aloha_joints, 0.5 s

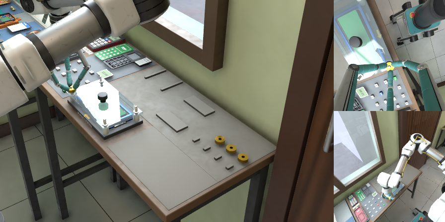R joints 114 2 -101 120 100 -73 -17, 371 167 63, 0 0 -100, -67 74 0, 15, tips 0 -13 197, 15 5 197, -10 9 197. Torso joints 260. Base. Camera 42 -926 782, 42 69 -59, 86 -51 1
[1.992, 0.029, -1.765, 2.095, 1.745, -1.267, -0.301, 0.09, 0.000, -0.013, 0.197, 0.015, 0.005, 0.197, -0.010, 0.009, 0.197, 0.260, 0.000, 0.000, 0.000]

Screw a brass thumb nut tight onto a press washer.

[2.001, 0.019, -1.800, 2.094, 1.739, -1.233, -0.133, 0.00, 0.000, 0.001, 0.192, -0.009, -0.005, 0.189, 0.009, -0.005, 0.189, 0.259, 0.000, 0.000, 0.000]
